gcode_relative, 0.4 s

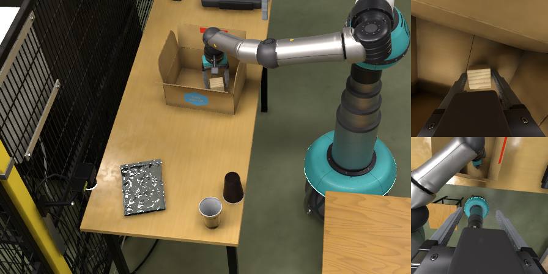R 338 -11 362, 0 0 -100, 0 -100 0, 80. L 513 20 26, 1 -2 -100, -97 -26 -1, 62. Camera 195 1522 1603, 16 -62 -77, -98 -15 -8

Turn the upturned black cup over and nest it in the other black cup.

T2 G91 G1 X-0.1 Y-0.1 Z26.7
